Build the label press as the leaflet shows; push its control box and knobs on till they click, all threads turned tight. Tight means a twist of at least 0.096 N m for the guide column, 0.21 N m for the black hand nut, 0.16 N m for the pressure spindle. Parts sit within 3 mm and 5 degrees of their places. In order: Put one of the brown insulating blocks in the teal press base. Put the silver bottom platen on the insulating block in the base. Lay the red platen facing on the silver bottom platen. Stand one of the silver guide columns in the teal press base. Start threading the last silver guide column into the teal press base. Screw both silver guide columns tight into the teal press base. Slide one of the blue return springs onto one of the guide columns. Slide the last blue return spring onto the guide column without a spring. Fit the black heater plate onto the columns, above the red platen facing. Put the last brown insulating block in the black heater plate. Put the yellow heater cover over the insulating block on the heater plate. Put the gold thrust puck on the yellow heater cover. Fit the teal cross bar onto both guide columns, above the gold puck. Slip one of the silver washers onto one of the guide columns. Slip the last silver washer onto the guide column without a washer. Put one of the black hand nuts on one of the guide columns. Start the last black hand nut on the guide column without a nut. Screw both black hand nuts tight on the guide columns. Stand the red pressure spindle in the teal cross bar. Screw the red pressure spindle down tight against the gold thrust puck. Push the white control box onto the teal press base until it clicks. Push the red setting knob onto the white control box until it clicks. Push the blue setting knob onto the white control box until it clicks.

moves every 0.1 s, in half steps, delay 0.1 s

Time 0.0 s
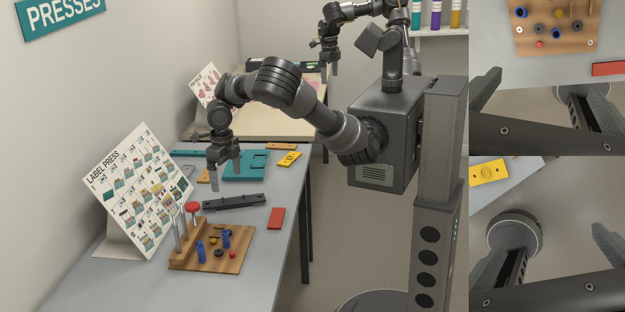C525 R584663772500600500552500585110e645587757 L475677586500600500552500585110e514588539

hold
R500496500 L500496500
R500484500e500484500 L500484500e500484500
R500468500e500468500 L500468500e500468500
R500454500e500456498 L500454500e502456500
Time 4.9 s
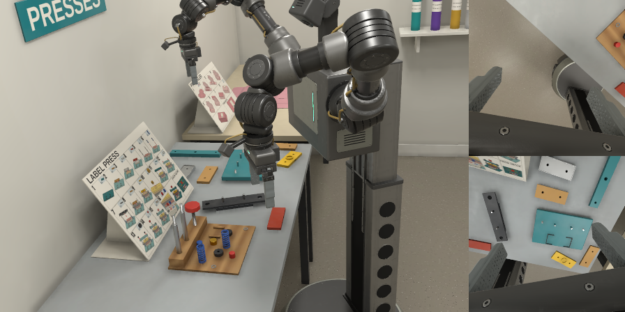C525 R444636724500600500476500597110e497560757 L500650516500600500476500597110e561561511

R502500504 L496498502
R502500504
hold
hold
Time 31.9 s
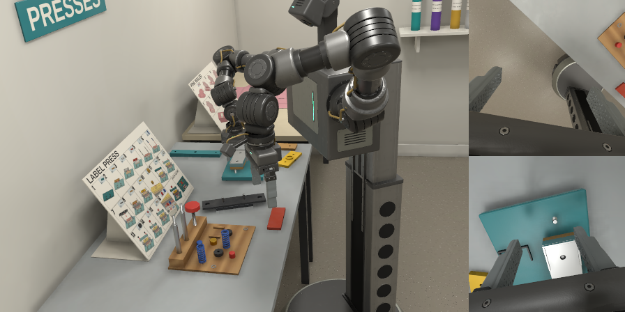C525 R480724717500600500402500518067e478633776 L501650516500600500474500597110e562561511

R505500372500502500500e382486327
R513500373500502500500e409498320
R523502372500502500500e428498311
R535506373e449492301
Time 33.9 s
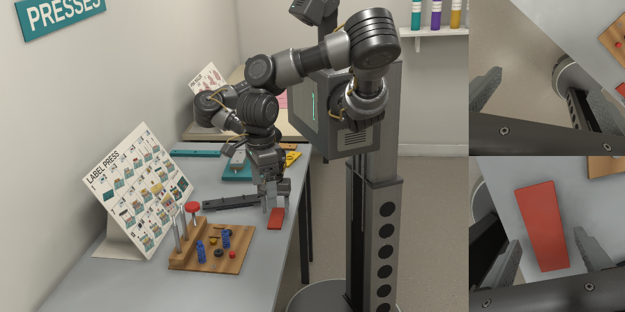C525 R512737633500600500402499522067e462641654 L501650515500600500474500597110e562561511

R504514504
R504522502500498498500
R502528500
R500526500
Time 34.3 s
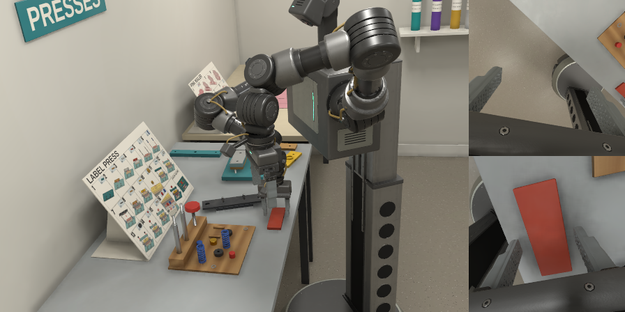C525 R513740633500600500402500521067e462644654 L501650515500600500474500597110e562561511

R500518502
R500508502
hold
R500500500
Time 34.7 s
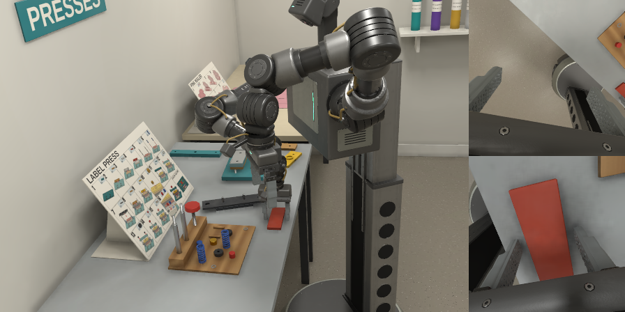C525 R513743633500600500402500521067e462648655 L501650515500600500474500597110e562561511

hold
R500500500500500500477
hold
hold
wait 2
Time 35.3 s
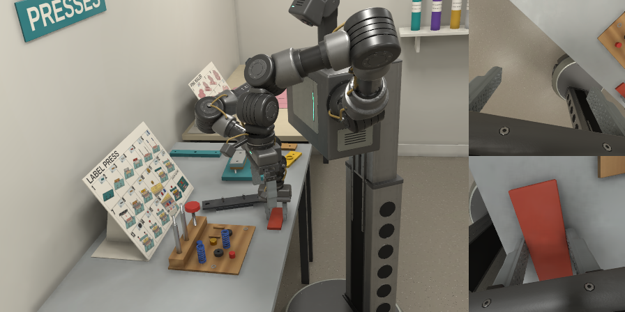C525 R512743633500600500402500521047e462648655 L501650515500600500474500597110e562561511

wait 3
R500488500
R498472504
R490456519
R478450542
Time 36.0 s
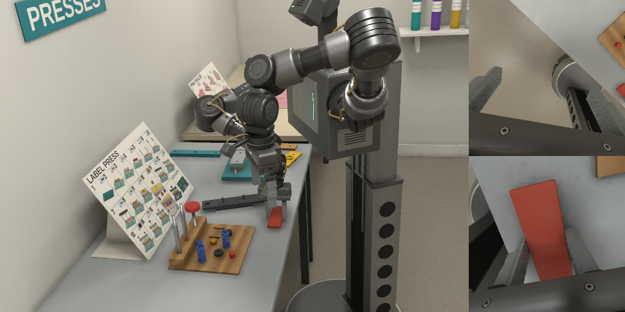C525 R512741633500600500402500521046e462645655 L501650515500600500474500597110e562561511

R461458575e456456563
R447472600e448466596
R442480611e448476620
R442482613500498500500e452478638
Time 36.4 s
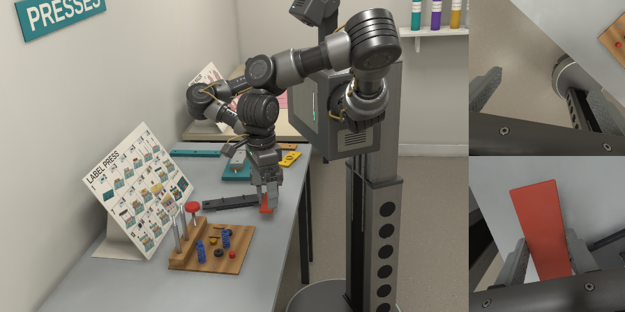C525 R505732647500600500402500521046e454637668 L501650515500600500475500597110e562561511

R442482613e463478653
R444482612e476478667
R442480613e490472684
R444482614500498500500e514472692
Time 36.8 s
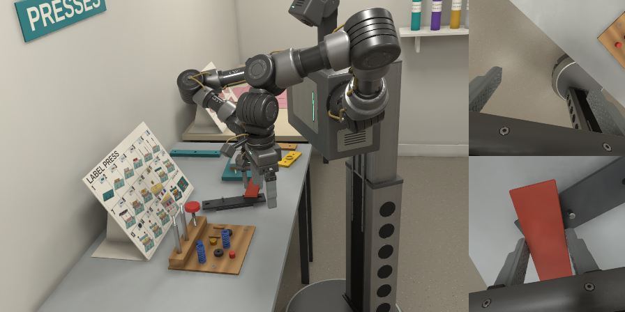C525 R493728671500600500402500520046e446633700 L501650515500600500475500597110e562561511

R442482613e533468698
R444482614e556468689
R450482616
R460484619502498500500e596490671
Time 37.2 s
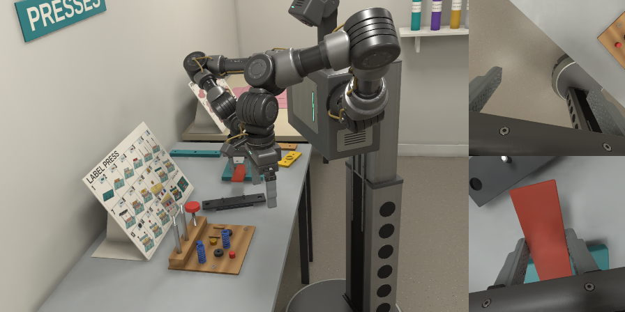C525 R481725694501600499402501519046e452626740 L501650516500600500475500597110e562561511

R475488622e613504656
R493492626
R513496628500498500500
R526498623
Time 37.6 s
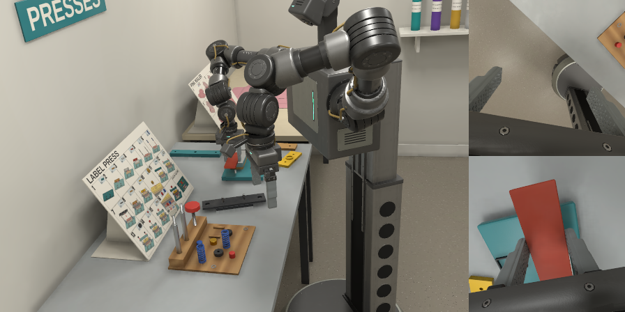C525 R475722720501600500402501518046e475626774 L501650515500600500474500597110e562561511

R529508605
R523518580
R512526547
R504526518
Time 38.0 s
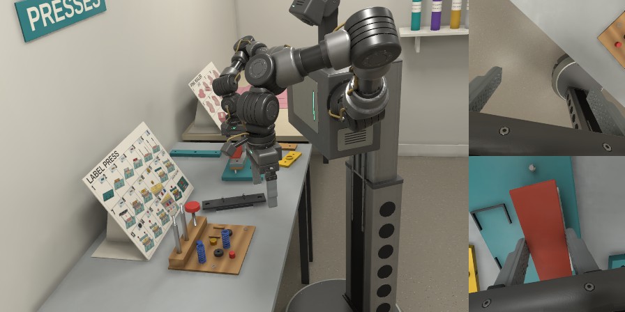C525 R480724742501600499402501517046e502628792 L502649516500600500475500597110e562561511

R500518502
hold
hold
hold
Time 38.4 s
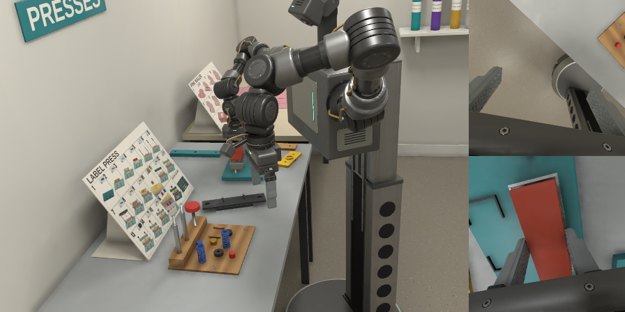C525 R481728744501600500401501517046e503629792 L501650515500600500474500597110e562561511

hold
hold
R500502498
R500504498
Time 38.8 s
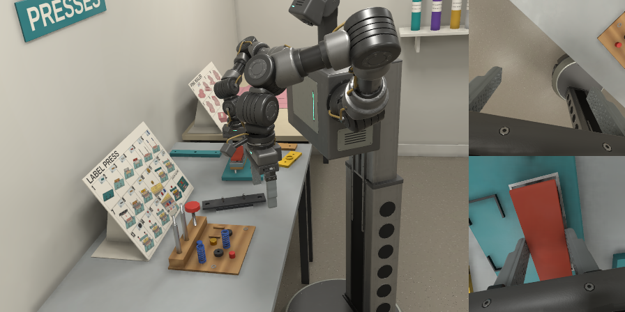C525 R481728744501600500402501517046e503629792 L501650515500600500475500597110e562561511

R500506500502500500500
R500508500
R500508498
R500508498
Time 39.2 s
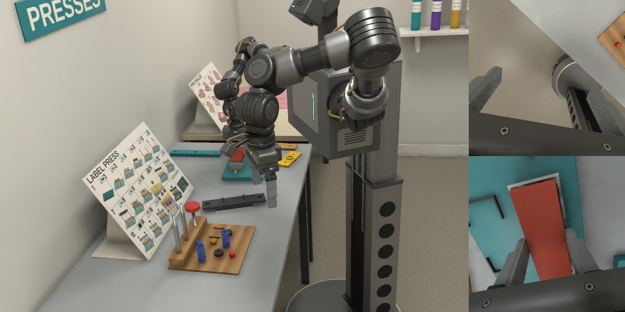C525 R481729744501600501402501517046e502629792 L501650515500600500474500597110e562561511

R500508500
R500506500
R500504500
hold
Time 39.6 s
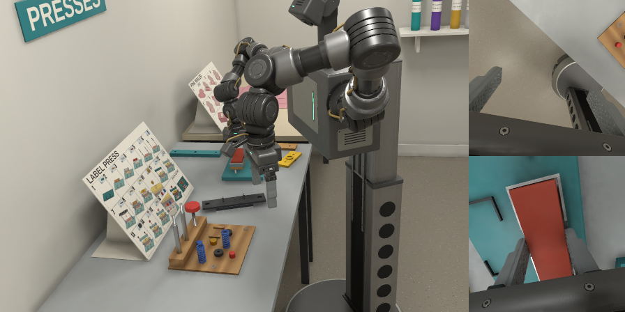C525 R481731744501600501401501517046e501630791 L501650515500600500474500597110e562561511

hold
R500500500500500500515
hold
hold
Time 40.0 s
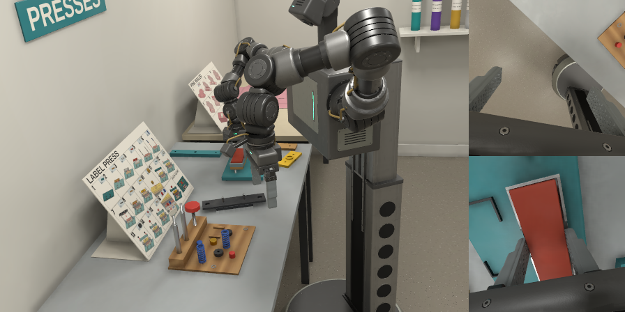C525 R481731744500600501401500517046e501630792 L501650515500600500474500597110e562561511

hold
R500498500
R500488500
R500476496
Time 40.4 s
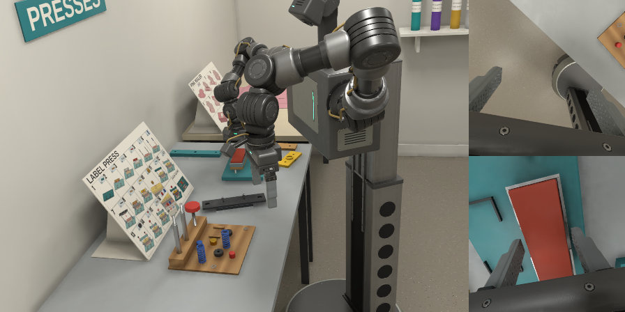C525 R481730744501600501401500517061e501630792 L501650515500600500474500597110e562561511

R494458481
R487448459
R476452424
R467464397
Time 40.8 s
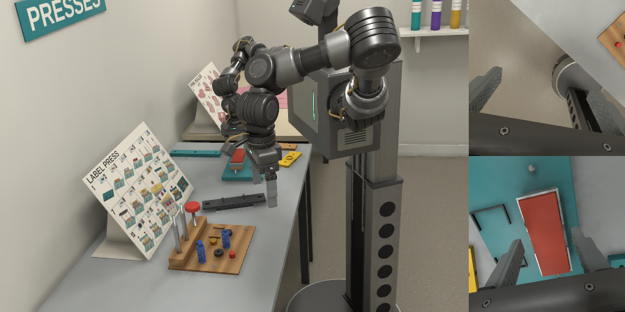C525 R479723740500600500401500517061e499628791 L501649516500600500474500597110e562561511

R462472384500502500500
R462472382
R466472381
R466472385500502500500e404470383
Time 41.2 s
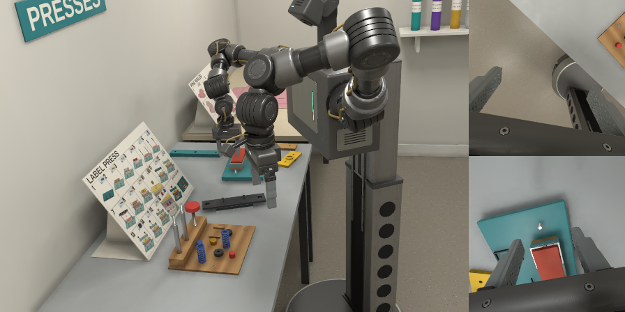C525 R471715714500600501402500518061e473624772 L501650515500600500474500597110e562561511

R464470382e416452374
R464470382498502500500e434444376
R464470384e450454383
R464472384500502500500e460468386
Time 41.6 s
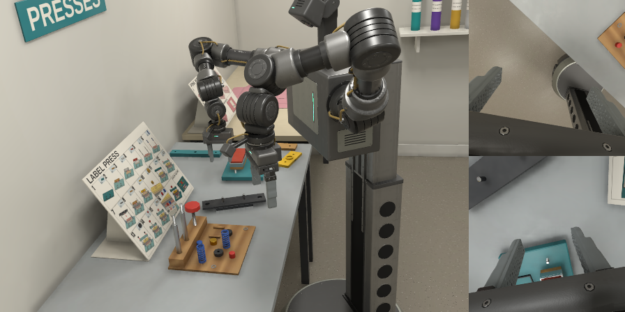C525 R465710692500600500402500519061e455615746 L501650515500600500475500597110e562561511

R462472382e468474387
R464472382500502500500e475478393
R464470384e485480396
R466472385498502500500e493482397
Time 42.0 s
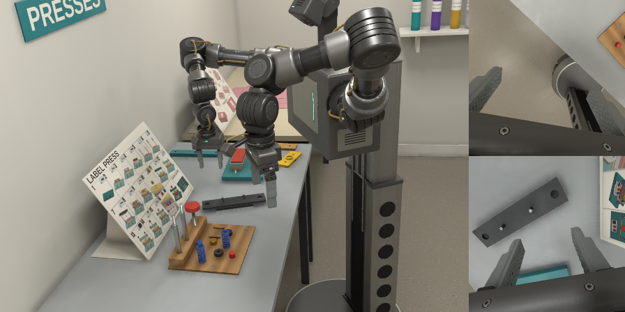C525 R456703665500600501402500521061e448609722 L501649515500600500474500597110e562561511

R464472384e499482400
R464470384e505484396
R464472382500502502500e516468385
R464472386e524466386
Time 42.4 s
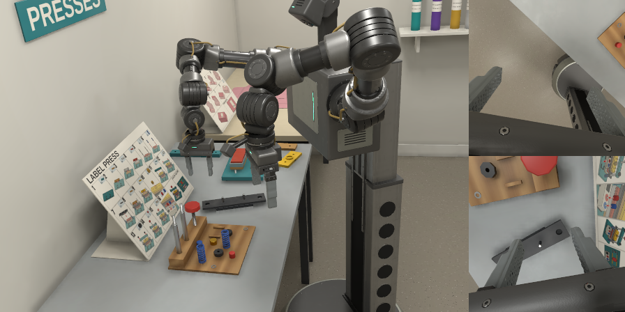C525 R449698643501600500402501522061e448605699 L501650515500600500474500597110e562561511

R462470384e530476390
R464472384498502500500
R464472386
R465476393
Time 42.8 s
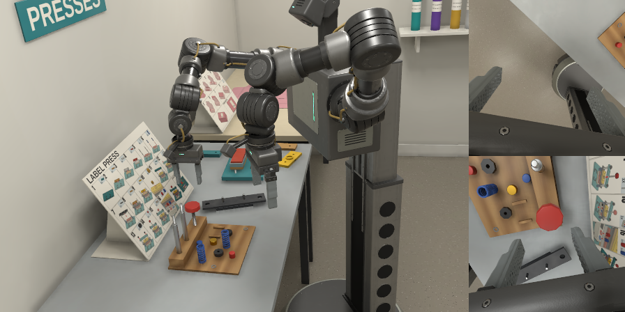C525 R441691616501600500403501523061e454601675 L501650515500600500474500597110e562561511

R471494411500502502500
R480512434
R487524467
R493528489
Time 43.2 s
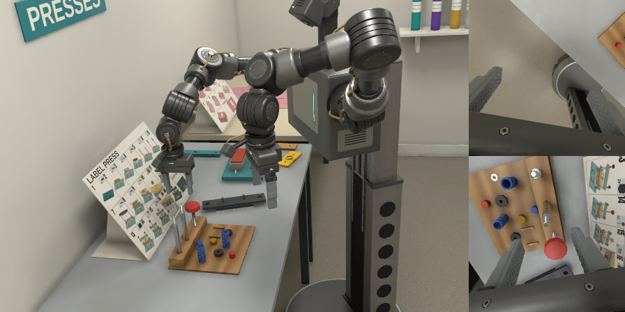C525 R436690600501600501403500524061e463605654 L501650515500600500474500597110e562561511

R496518504
R500508504
hold
hold
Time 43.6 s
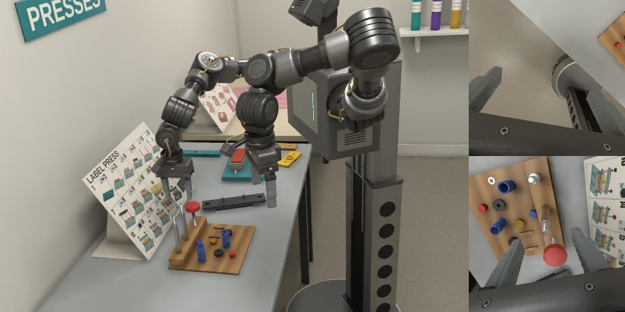C525 R435694599500600500403500524061e464608651 L501650516500600500475500597110e562561511

R502508498500500500468
R502520500
R502536500
R500548500
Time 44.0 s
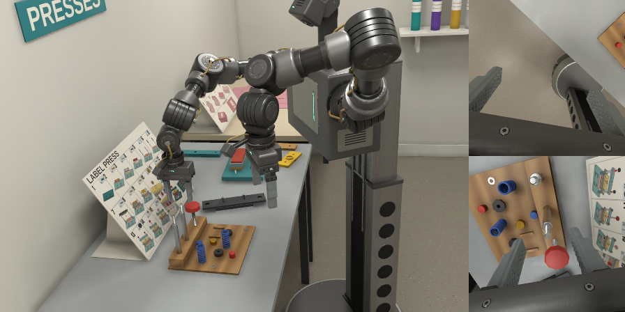C525 R436697598500600500403500524050e464609651 L501650515500600500474500597110e562561511

R500556500
R500556500
R500552500498500502500
R500548500
